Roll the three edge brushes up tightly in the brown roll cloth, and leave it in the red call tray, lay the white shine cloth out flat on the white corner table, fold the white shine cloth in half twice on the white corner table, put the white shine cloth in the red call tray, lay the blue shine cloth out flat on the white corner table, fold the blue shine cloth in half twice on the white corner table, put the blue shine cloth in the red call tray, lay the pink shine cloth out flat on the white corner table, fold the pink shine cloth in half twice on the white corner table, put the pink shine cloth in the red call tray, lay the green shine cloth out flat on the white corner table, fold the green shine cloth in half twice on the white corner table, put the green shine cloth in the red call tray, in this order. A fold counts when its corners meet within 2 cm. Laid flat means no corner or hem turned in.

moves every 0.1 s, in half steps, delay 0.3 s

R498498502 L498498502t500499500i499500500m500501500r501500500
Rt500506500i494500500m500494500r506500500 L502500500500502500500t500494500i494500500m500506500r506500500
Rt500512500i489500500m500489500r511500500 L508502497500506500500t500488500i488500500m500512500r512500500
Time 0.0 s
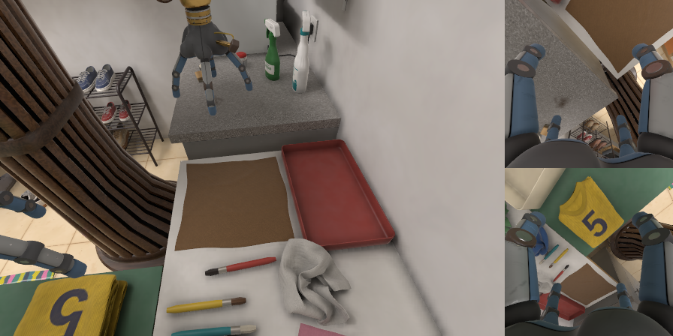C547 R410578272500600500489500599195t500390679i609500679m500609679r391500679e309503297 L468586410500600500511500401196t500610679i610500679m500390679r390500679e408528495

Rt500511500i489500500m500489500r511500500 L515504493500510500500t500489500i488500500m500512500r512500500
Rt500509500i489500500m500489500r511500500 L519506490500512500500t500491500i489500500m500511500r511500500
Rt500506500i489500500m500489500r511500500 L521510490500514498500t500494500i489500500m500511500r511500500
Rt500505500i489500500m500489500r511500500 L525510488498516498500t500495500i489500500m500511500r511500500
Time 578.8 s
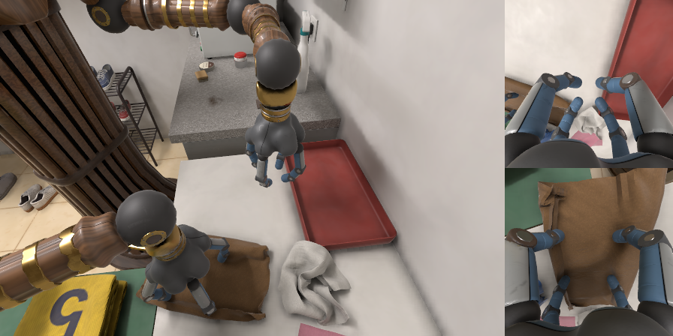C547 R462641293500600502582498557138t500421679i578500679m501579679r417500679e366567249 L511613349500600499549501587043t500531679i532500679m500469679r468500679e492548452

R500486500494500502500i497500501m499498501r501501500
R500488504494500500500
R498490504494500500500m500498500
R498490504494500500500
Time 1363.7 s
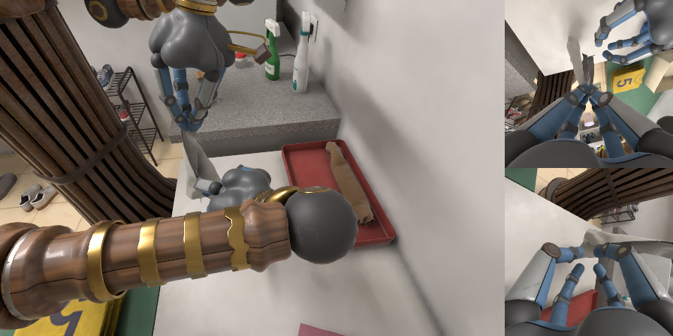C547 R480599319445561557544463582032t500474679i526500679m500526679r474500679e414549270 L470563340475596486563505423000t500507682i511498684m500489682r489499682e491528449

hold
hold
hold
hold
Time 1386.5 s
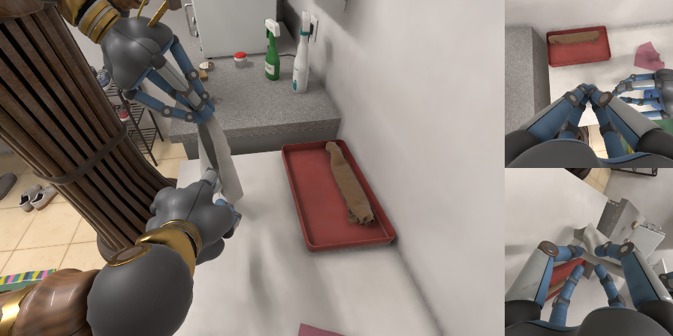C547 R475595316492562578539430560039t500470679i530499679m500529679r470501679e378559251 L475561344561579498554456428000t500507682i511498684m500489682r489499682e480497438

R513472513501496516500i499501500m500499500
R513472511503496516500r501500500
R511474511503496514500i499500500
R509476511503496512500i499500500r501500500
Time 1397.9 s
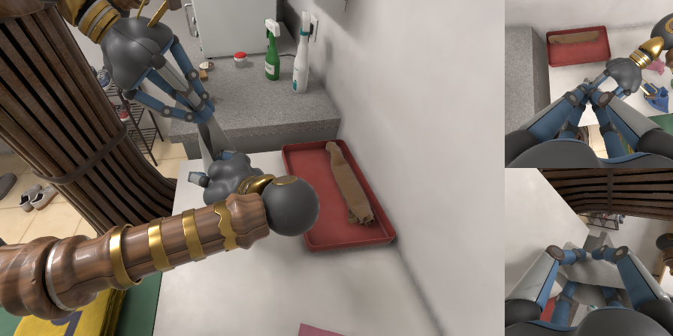C547 R473604337444553563522435573022t500479679i521500679m500520679r480500679e411563270 L475561344561579498554456428000t500507682i511498684m500489682r489499682e480497438

R498498502
hold
hold
hold
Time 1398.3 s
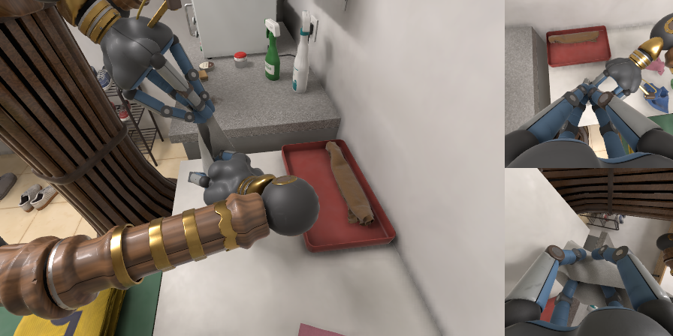C547 R473604337444553563522435573022t500479679i521500679m500520679r480500679e411563270 L475561344561579498554456428000t500507682i511498684m500489682r489499682e480497438

hold
hold
hold
hold
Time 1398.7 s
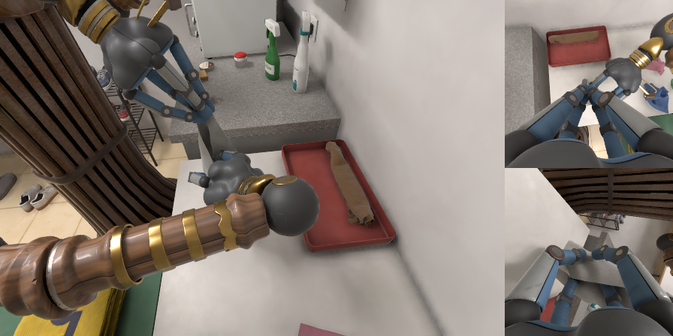C547 R473604337444553563522435573022t500479679i521500679m500520679r480500679e411563270 L475561344561579498554456428000t500507682i511498684m500489682r489499682e480497438

hold
hold
hold
hold
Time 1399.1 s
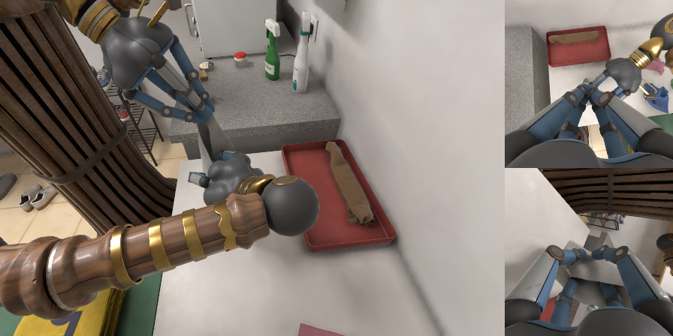C547 R473604337444553563522435573022t500479679i521500679m500520679r480500679e411563270 L475561344561579498554456428000t500507682i511498684m500489682r489499682e480497438

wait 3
R500500502
R502504500
R502506500500498500500
R502508498
R504510498
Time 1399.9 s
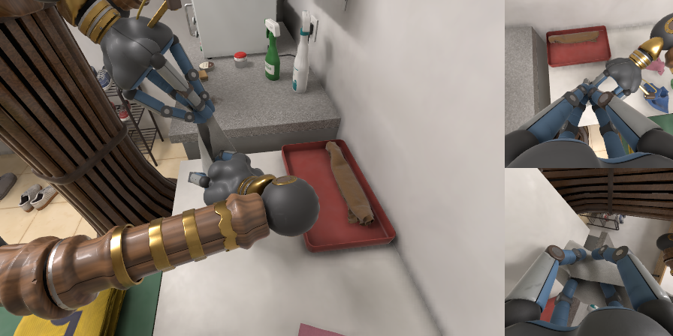C547 R473604337444553563522435573022t500479679i521500679m500520679r480500679e411563270 L475560344561579498554456428000t500507682i511498684m500489682r489499682e480497438

R506512498
R504512498
R504510498e511500509
R504508498e513498509
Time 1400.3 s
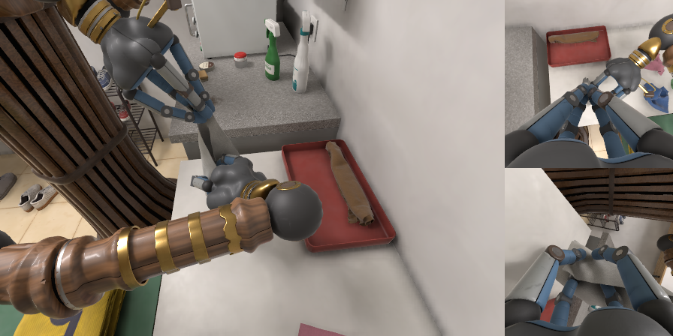C547 R475607336443553563521435573022t500479679i521500679m500520679r480500679e412564271 L475561344561579498554456428000t500507682i511498684m500489682r489499682e480497438

R504506498e511502509
R502506500e511504509
Re509502507
R498500502
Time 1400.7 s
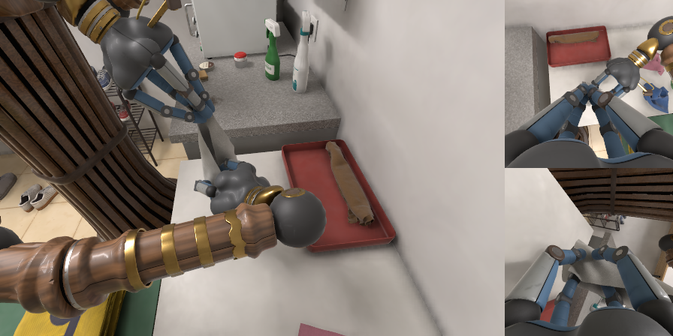C547 R476609334443553563521435573022t500479679i521500679m500520679r480500679e413564272 L475561344561579498554456428000t500507682i511498684m500489682r489499682e480497438

hold
hold
hold
hold
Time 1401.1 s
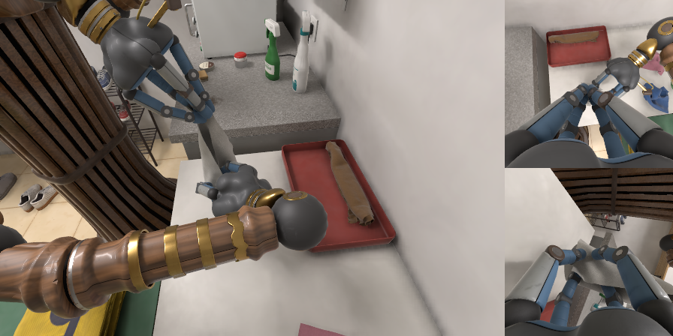C547 R476610334443553563521435573022t500479679i521500679m500520679r480500679e413565272 L475561344561579498554456428000t500507682i511498684m500489682r489499682e480497438

hold
hold
hold
hold
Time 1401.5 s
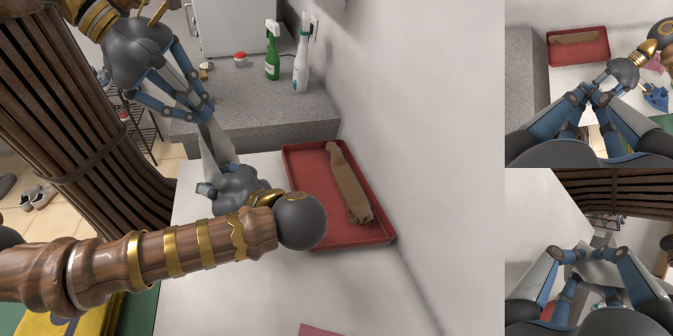C547 R476610334443553563521435573022t500479679i521500679m500520679r480500679e413565272 L475560344561579498554456428000t500507682i511498684m500489682r489499682e480497438

hold
hold
hold
hold
